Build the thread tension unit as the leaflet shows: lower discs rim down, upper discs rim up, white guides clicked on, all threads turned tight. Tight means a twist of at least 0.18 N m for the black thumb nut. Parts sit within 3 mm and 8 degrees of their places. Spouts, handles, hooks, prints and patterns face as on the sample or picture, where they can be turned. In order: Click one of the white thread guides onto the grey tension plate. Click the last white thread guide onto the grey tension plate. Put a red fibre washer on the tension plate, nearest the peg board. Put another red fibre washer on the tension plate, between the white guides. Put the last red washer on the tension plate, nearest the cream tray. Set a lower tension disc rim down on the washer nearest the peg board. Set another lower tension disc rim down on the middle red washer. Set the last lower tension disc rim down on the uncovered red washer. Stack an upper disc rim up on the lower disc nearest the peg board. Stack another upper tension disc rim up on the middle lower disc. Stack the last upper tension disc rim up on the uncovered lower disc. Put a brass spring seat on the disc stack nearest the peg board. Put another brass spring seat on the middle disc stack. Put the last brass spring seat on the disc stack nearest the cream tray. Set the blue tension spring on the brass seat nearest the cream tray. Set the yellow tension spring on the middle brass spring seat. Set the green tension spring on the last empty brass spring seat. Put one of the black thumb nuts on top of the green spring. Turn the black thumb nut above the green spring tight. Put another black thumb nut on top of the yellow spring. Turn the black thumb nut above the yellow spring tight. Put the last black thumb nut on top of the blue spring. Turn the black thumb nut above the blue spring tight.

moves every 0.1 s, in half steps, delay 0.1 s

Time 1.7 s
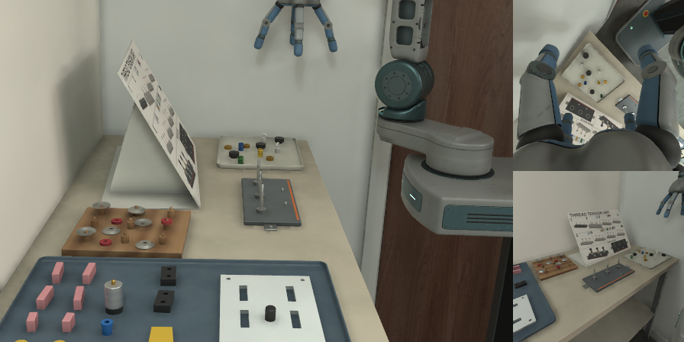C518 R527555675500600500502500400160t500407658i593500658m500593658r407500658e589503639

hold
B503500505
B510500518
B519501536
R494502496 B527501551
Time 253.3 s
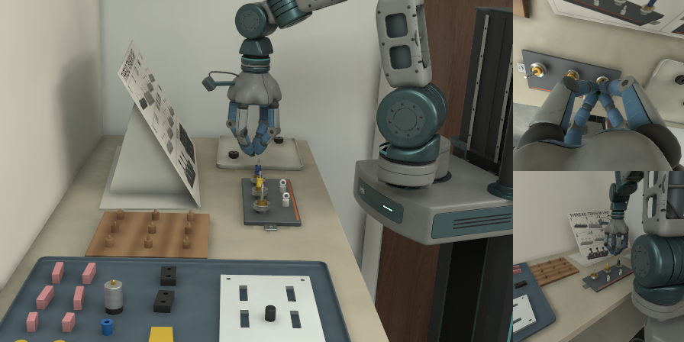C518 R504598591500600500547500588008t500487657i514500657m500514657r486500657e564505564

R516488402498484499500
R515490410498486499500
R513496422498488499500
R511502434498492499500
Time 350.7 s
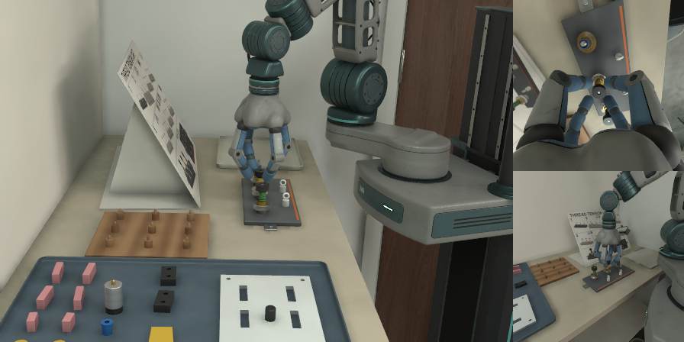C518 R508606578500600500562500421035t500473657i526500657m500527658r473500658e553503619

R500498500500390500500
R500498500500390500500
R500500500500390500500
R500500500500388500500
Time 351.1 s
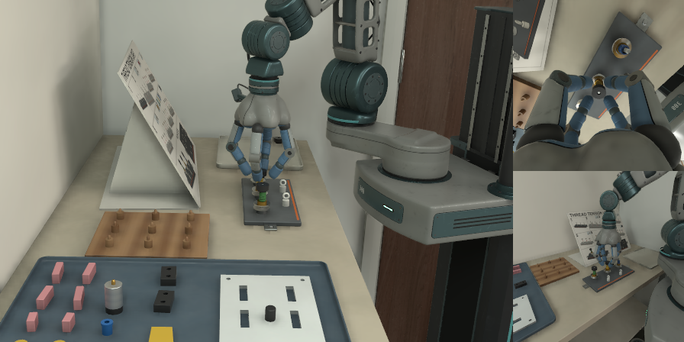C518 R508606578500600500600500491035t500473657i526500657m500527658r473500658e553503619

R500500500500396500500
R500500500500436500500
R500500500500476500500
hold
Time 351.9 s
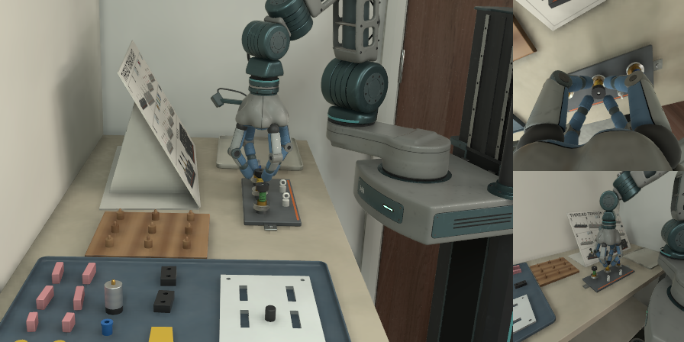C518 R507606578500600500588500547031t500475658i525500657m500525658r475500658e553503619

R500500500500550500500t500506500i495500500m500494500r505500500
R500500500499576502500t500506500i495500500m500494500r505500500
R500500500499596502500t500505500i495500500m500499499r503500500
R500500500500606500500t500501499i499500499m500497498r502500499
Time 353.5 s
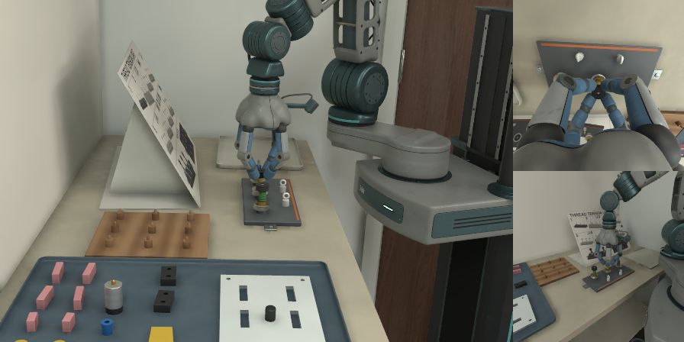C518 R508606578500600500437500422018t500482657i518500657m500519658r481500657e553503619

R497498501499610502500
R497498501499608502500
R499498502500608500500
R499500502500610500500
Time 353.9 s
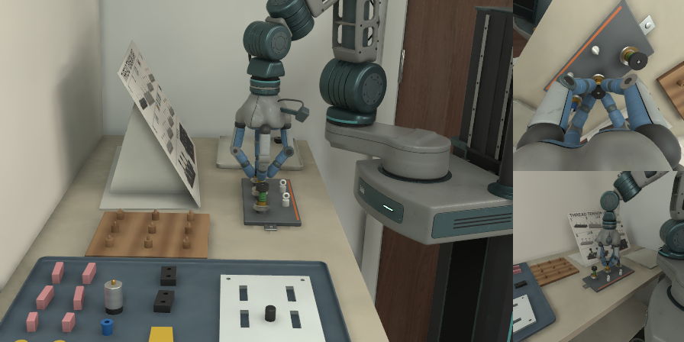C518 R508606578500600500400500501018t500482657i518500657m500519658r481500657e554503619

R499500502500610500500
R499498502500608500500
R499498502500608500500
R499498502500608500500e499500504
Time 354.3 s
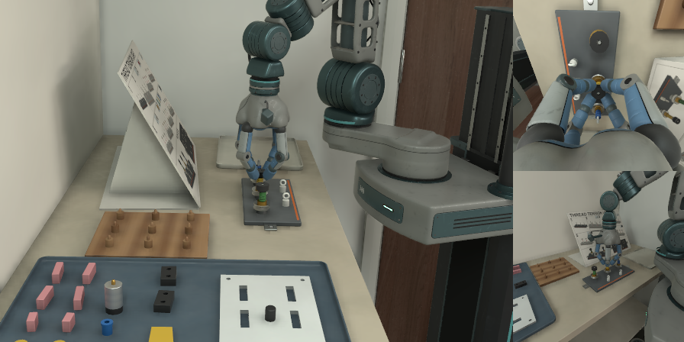C518 R508606578500600500431500573018t500482657i518500657m500519658r481500657e554503618

R499500502500608500500
R499498502500608500500
R500498500500610500500
R499498502500610500500
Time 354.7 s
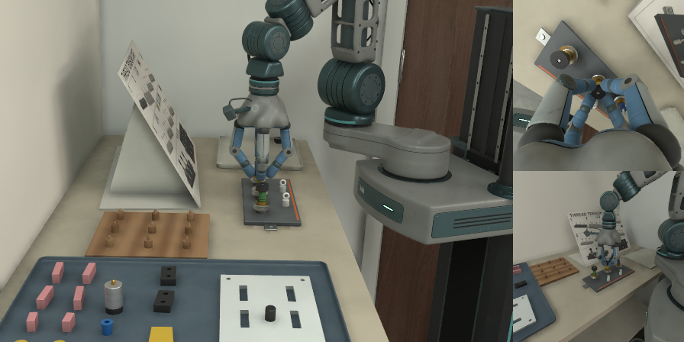C518 R508606578500600500504500600018t500482657i518500657m500519658r481500657e554503618

R500498500500602500500
R500500500500564500500
hold
hold
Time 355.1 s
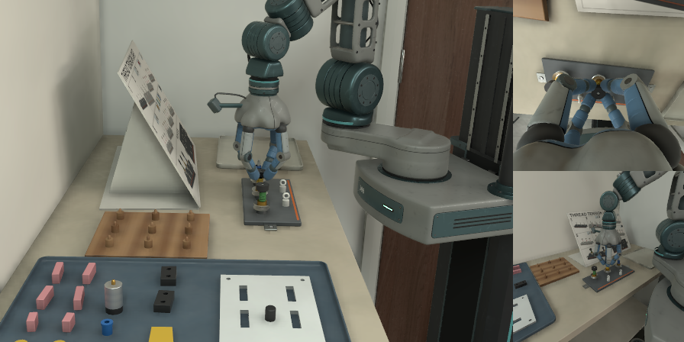C518 R508606578500600500559500581018t500482657i518500657m500519658r481500657e554503617

R500498500500500500500
hold
Rt500509496i487500493m500485493r514500493
R500498500500496500500t500503499i495500498m500495498r505500498
R500498500500490500500t500499500i501500500m500501500r499500500
R502500501500478500500t500497500i503500500m500503500r497500500
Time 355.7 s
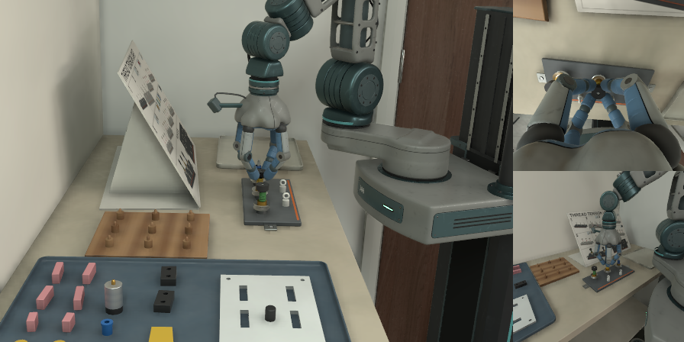C518 R508606578500600500558500582020t500481658i519500657m500520658r480500658e554503617

R502500501500462500500t500495500i505500500m500505500r495500500
R500500500500438500500t500493499i507500499m500507499r493500499
R500500500500416500500t500494500i506500500m500505499r495500500
R500500500500402500500t500497500i503500500r498500500
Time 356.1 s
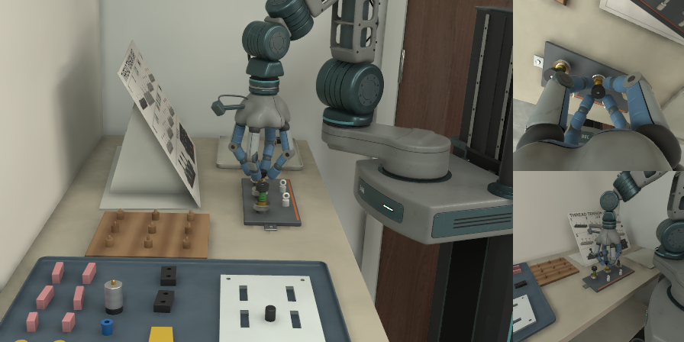C518 R508606578500600500525500597031t500475657i524500657m500525658r474500657e554503618

R500500500500394500500
R500500500500390500500
R500500500500390500500
R500500500500390500500
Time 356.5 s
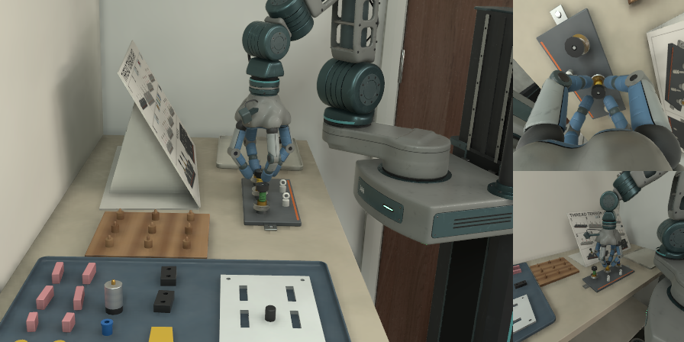C518 R508606578500600500450500586035t500473657i526500657m500527657r473500658e554503618

R500500500500390500500
R500500500500390500500
R500498500500390500500
R500500500500388500500
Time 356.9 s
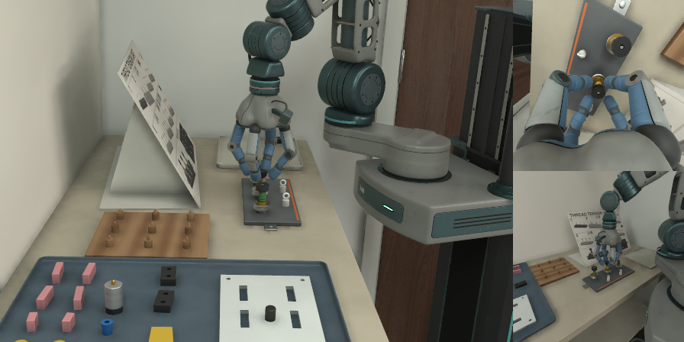C518 R508606578500600500403500523035t500473657i526500657m500527657r473500658e554503618

R500500500500388500500
R500500500500390500500
R500500500501390498500
R500500500500390500500
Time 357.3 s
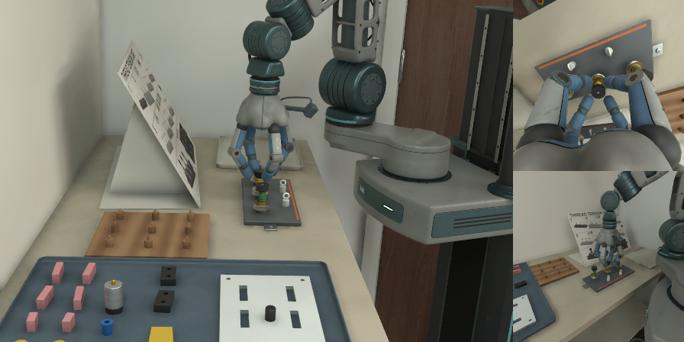C518 R508606578500600500417500444035t500473657i526500657m500527657r473500658e554503619

R500500500500390500500
R500500500502390501500
R500500500502390501500
R500500500500390500500
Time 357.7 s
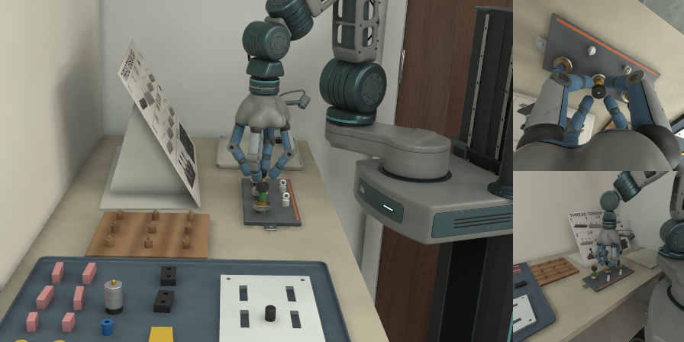C518 R508606578500600500483500401035t500473657i526500657m500527657r473500658e553503618

R500500500500390500500
R500500500500388500500
R500500500500388500500
R500500500500390500500
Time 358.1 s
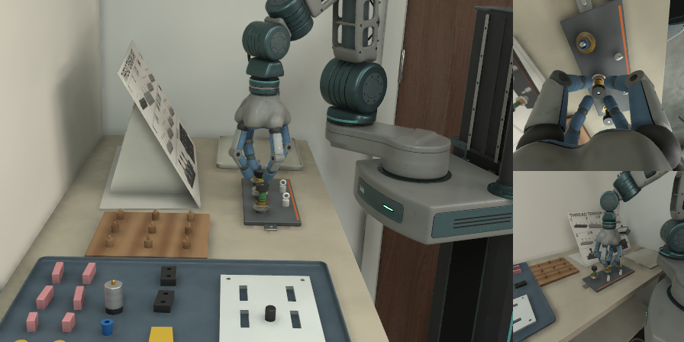C518 R508606578500600500561500421035t500473657i526500657m500527657r473500658e553503619

R500500500500390500500
R500500500500390500500
R500498500500390500500
R500498500500390500500
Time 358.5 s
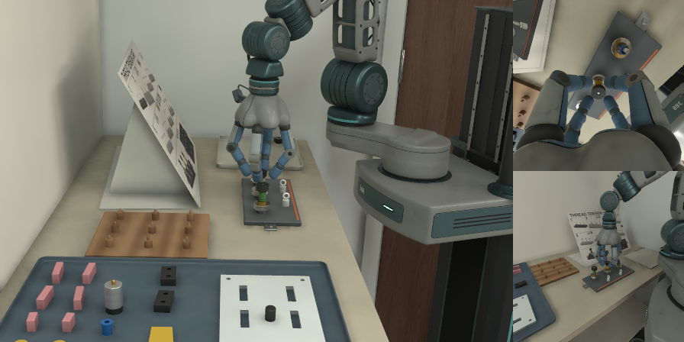C518 R508606578500600500599500490035t500473657i526500657m500527657r473500658e553503619

R500500500500396500500
R500500500500434500500
hold
hold
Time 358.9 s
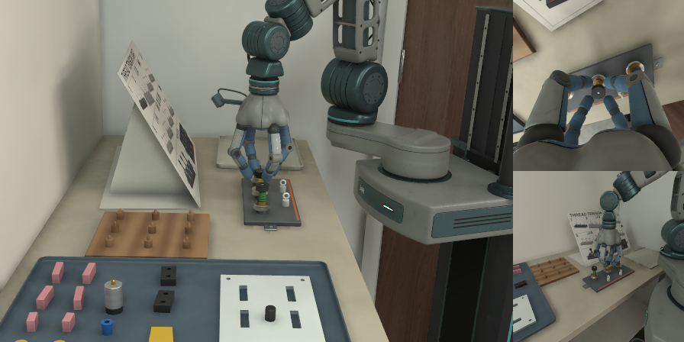C518 R508606578500600500588500548035t500473657i526500657m500527657r473500658e553503619

hold
R500500500499506502500t500505500i496500500m500496500r505500500
R500500500500514500500
R500500500500532500500t500505500i496500500m500496500r505500500
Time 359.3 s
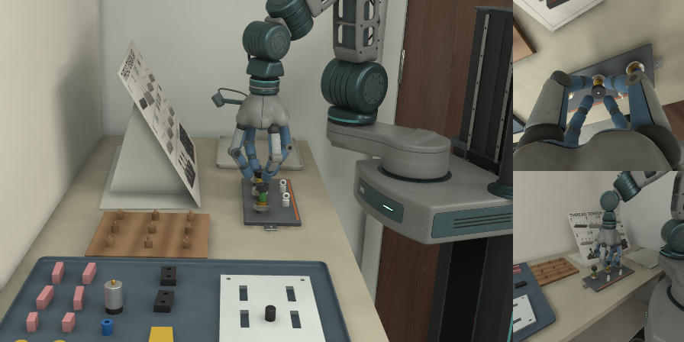C518 R508606578500600500589500545031t500475657i525500657m500526657r475500658e553503619

R500500500500550500500t500505500i496500500m500495500r505500500
R500500500500576500500t500505500i496500500r505500500
R500500500500600500500t500505500i496500500m500495500r506500500
R500502500500610500500t500501500i499500500m500499500r502500499e499504504
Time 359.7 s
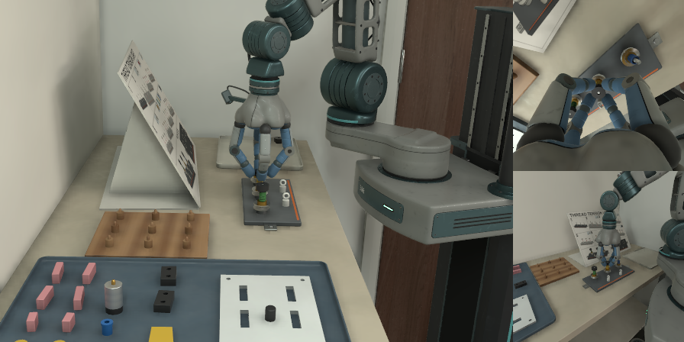C518 R508606578500600500600500502022t500480658i521500657m500521658r480500658e553503619

R500502500500612500500t500509495i487500493m500486493r515500492
R502500501500612500500t500518489i473500484m500473484r527500483
R500502500500612500500t500524485i465500477m500465476r536500475
R500500500500612500500i467500478
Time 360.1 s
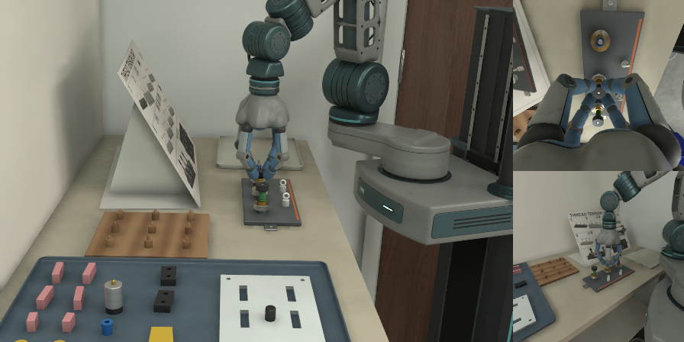C518 R508606578500600500569500427018t500482657i519500657m500519657r482500657e553503619

R500498500500612500500
R500498500500610500500
R500498500500610500500
R500498500500612500500
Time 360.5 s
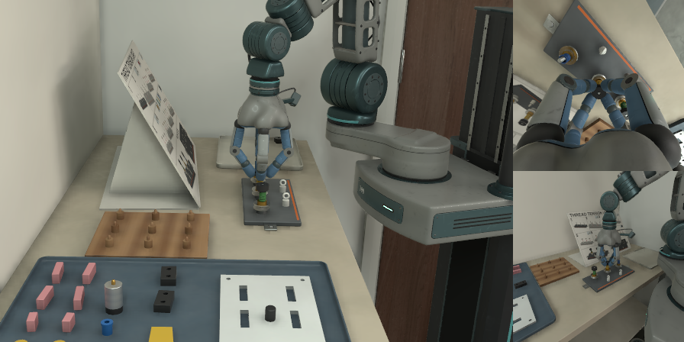C518 R508606578500600500494500400017t500483656i519500656m500519657r482500657e554503619

R498498499500612500500
R498498499500612500500
R498498499500612500500
R498498499499612502500e498502506
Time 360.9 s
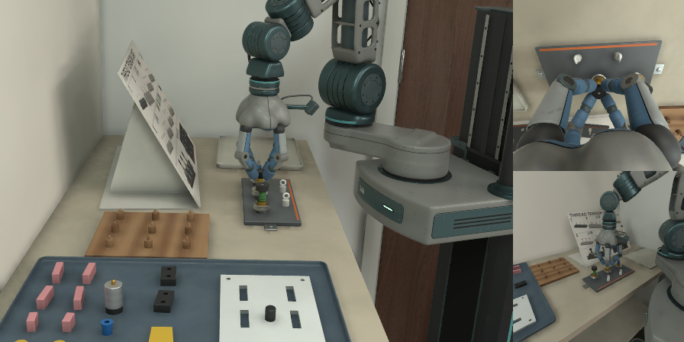C518 R508606578500600500423500437017t500482656i519500656m500519657r482500657e554503618

R498498499499612502500
R498498499497612501500
R498500499500608500500
R498498499500590500500
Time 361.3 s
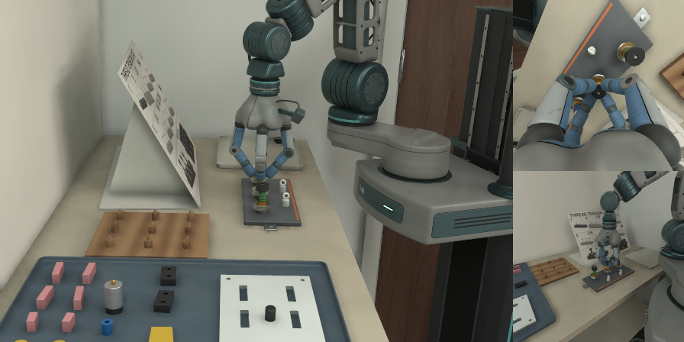C518 R508606578500600500401500513017t500482656i518500656m500519656r482500657e553503619

R498498499500570500500
R497498501500558500500
R497498501499556502500
R497498501499556502500
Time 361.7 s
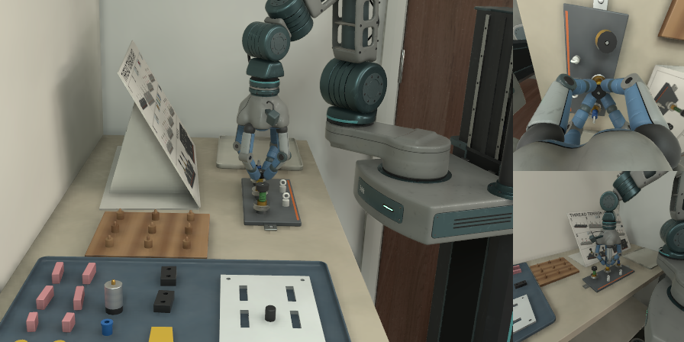C518 R508606578500600500420500561017t500482656i519500656m500519656r482500657e553503618

R497498501500556500500
R497498501500556500500
R497498501500556500500
R497498501499556502500
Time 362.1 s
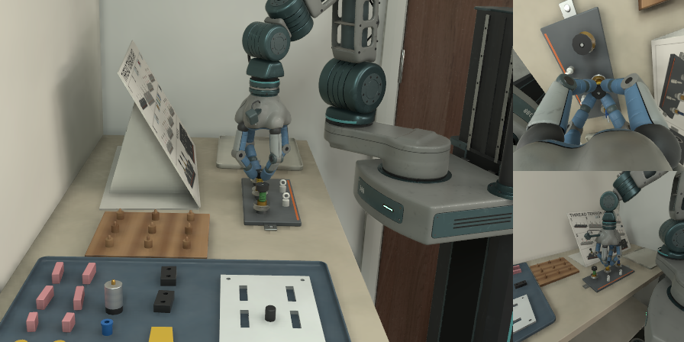C518 R508606578500600500452500588017t500482656i518500656m500519656r482500657e553503618

R497498501500556500500
R497498501500556500500
R497498501500556500500
R499498502499558502500
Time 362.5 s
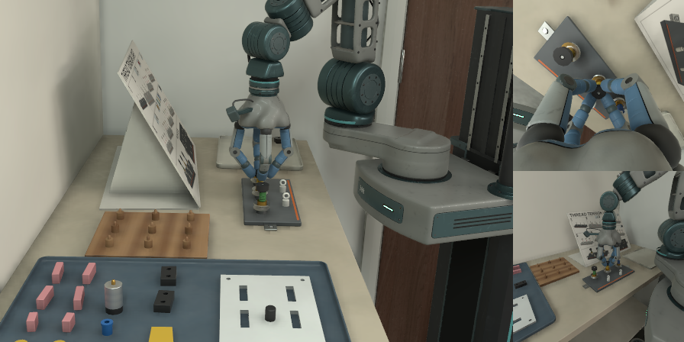C518 R508606578500600500491500600017t500482656i518500656m500519656r482500657e553503618

R499498502500558500500
R499498502500556500500
R499498502502556501500
R499498502502558501500
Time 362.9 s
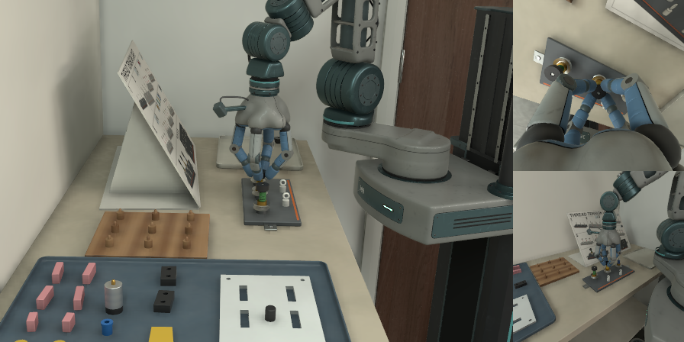C518 R508606578500600500532500595017t500482656i519500656m500519656r482500657e554503618

R499498502500554500500
R499498502500534500500
hold
hold
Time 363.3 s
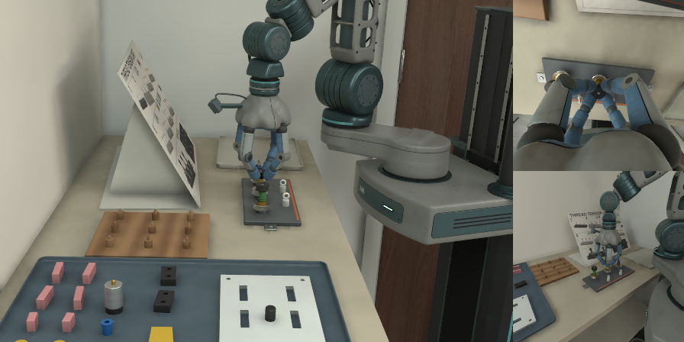C518 R508606577500600500559500581017t500482656i519500656m500519657r482500657e554503617

R499498502500500500500t500517491i474500484m500474484r527500484
R499498502500496500500t500506498i491500496m500491496r510500496
R499498502500490500500t500499500i501500500m500501500r499500500
R499500502500484500500t500497500i503500500m500503500r497500500
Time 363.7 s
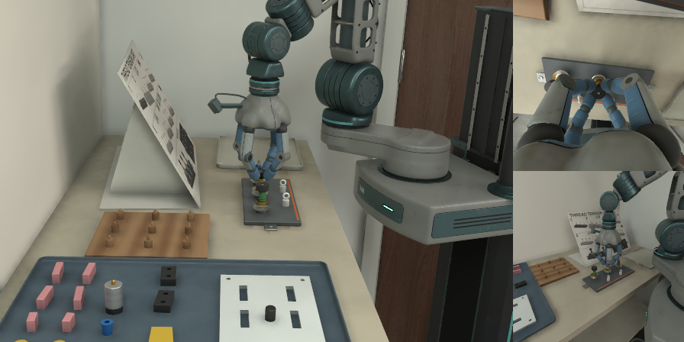C518 R508606578500600500557500582019t500482657i519500657m500520657r481500658e554503617

R499500502500466500500t500495499i505500499m500505499r495500499
R500500500500446500500t500493500i507500500m500506500r493500499
R500500500500424500500i505500500m500504500
R500500500500408500500i503500501m500502501r497500500
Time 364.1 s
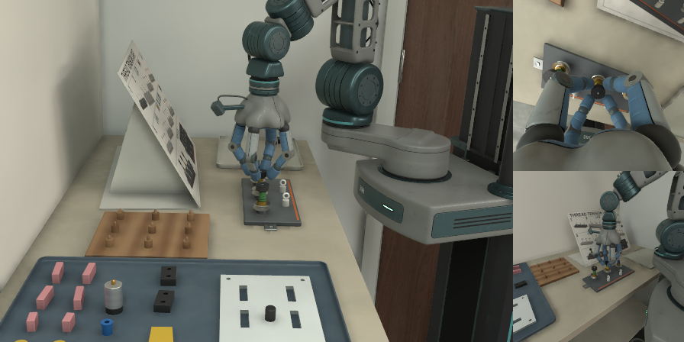C518 R508606578500600500529500596031t500475657i525500656m500525657r475500657e554503617

R500500500500400500500m500501501
R500500500500398500500
R500500500500398500500
R500500500500398500500
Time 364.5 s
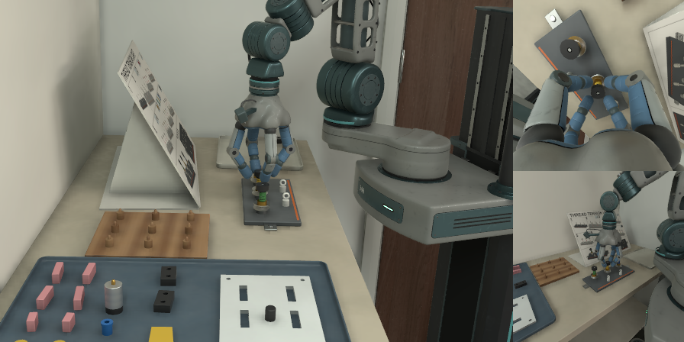C518 R508606578500600500458500591034t500473657i527500657m500527658r473500657e554503618

R500500500500398500500
R500500500500398500500
R500500500500398500500
R500500500500398500500
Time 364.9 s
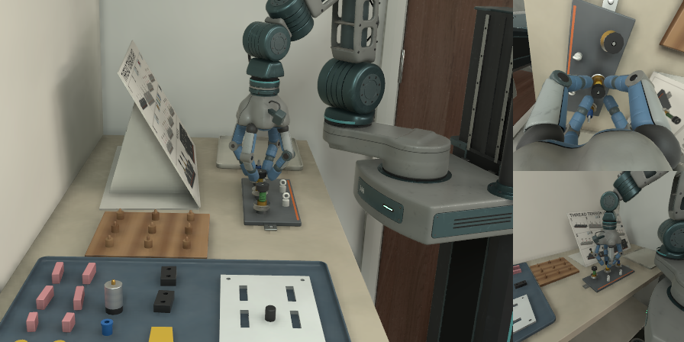C518 R508606578500600500407500537035t500473657i527500657m500527658r473500657e554503618

R500500500500398500500
R501500498500398500500
R500500500502398501500
R500500500502406501500
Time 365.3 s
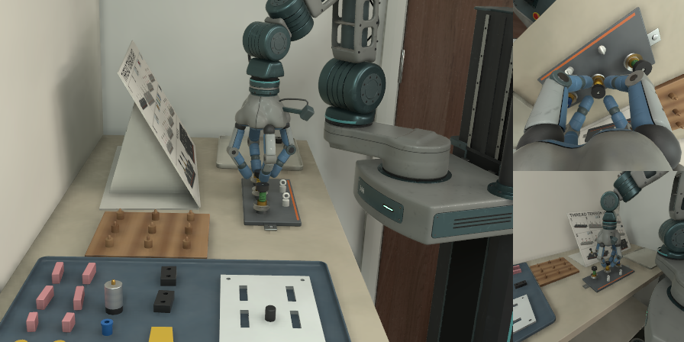C518 R508606578500600500407499463035t500473657i527500657m500527658r473500657e554503618

R500500500501440498500
hold
hold
hold
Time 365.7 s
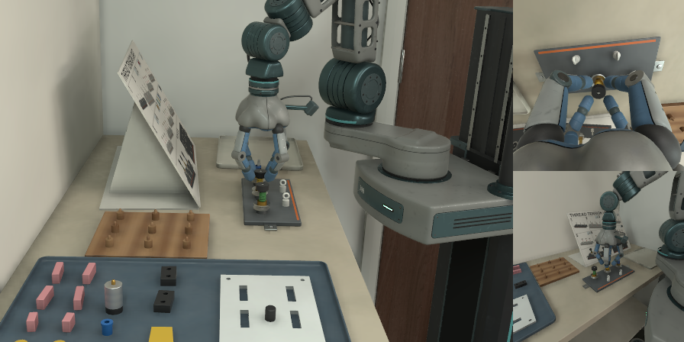C518 R508606578500600500426500433035t500473657i527500657m500527658r473500657e553503618

R500498500499506502500t500504500i495500500m500494499r504500500
R500498500499514502500m500494499
R500500500500532500500t500504500m500495500r504500500
R500502500501548498500t500505500i495500500m500496500r504500500
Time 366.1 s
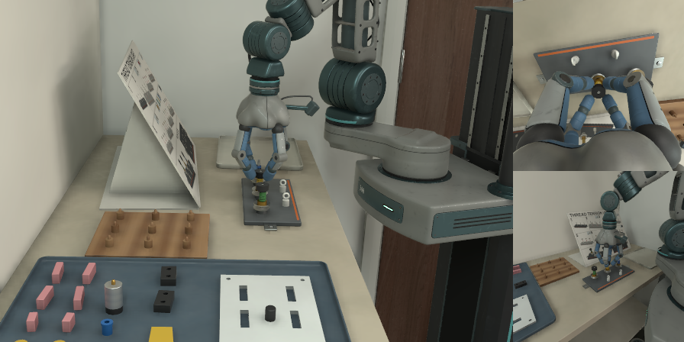C518 R508606578500600500421499438027t500476657i523500657m500522657r476500657e554503619

R500500500500554500500i495500500m500496500r504500500
R500500500500556500500t500505500i495500500m500495500r504500500
R500500500500556500500t500499500i501500500m500501500r504500500e496502505
R500500500500556500500t500504498i493500497m500494497r505500498
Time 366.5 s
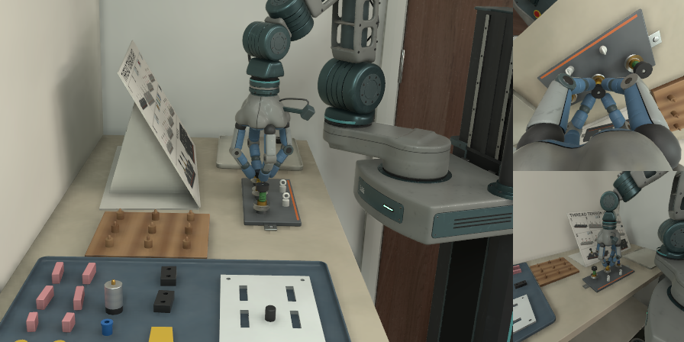C518 R508606578500600500403500474021t500480658i520500658m500520658r480500658e554503618

R502500501500554500500t500514493i479500489m500480489r519500490
R501500498500554500500t500521488i467500480m500469481r529500482
R500500500500556500500t500519489i469500481r528500482
R500498500500554500500t500521488i467500479m500468479r531500480
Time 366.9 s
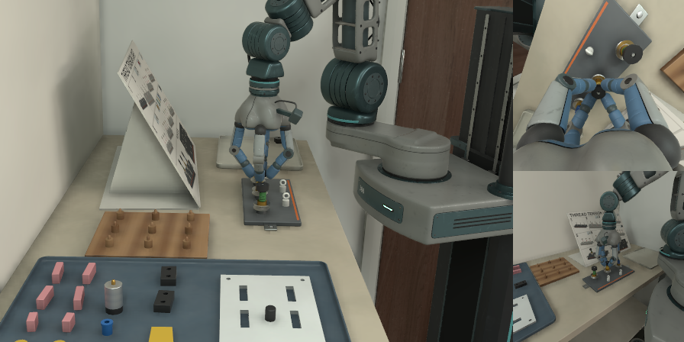C518 R508606578500600500401500514019t500481657i519500658m500519657r481500657e553503619

R498498499500542500500t500522487i464500475m500465476r533500477
R498498499500528500500
R500498500499522502500
R500498500500520500500
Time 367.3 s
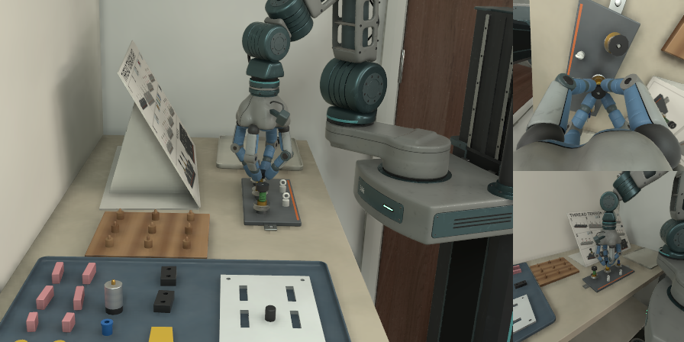C518 R508607578500600500408500540018t500481656i519500657m500519657r481500657e553503618

R500498500500520500500
R500500500500494500500
hold
hold
